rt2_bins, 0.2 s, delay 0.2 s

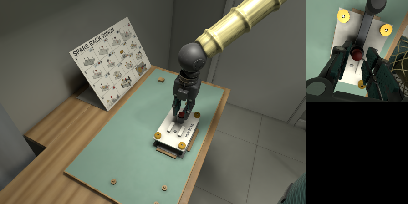R 599 -48 133, 1 1 -100, -96 -28 -1, 32. Camera 308 439 701, 49 -54 -69, -73 -69 2

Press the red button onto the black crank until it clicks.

0 123 113 160 128 128 128 86
